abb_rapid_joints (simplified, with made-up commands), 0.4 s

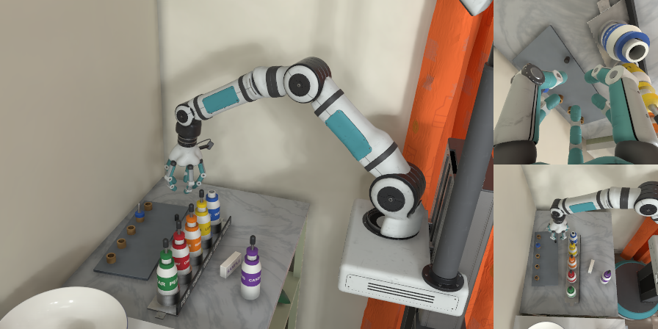R joints 14 43 78 2 53 -111, 708 -148 170, 11 1 -99, -11 99 -1, 52, tips 0 -34 147, 32 -10 146, 20 28 147, -20 27 146, -32 -10 146. Torso joints 757. Base. Camera 138 1166 995, 23 -85 -46, -96 -28 4
MoveAbsJ [13.6,42.9,77.9,2.3,52.9,-111.0], v10, fine, tool0;
g_MoveTo 51.7;
Set_thumb [0.0,-33.7,146.6];
Set_index [32.3,-10.4,146.4];
Set_middle [20.0,27.5,146.6];
Set_ring [-20.0,27.3,146.3];
Set_little [-32.3,-10.4,146.2];
Set_torso [756.6];
Set_base [0.0,0.0,0.0];

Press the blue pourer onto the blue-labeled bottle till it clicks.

MoveAbsJ [11.0,55.1,62.6,2.2,48.5,-93.9], v300, fine, tool0;
g_MoveTo 52.5;
Set_thumb [0.0,-33.0,146.6];
Set_index [31.8,-10.4,146.5];
Set_middle [19.9,27.3,146.8];
Set_ring [-19.7,27.3,146.6];
Set_little [-31.8,-10.4,146.3];
Set_base [0.0,0.1,0.0];
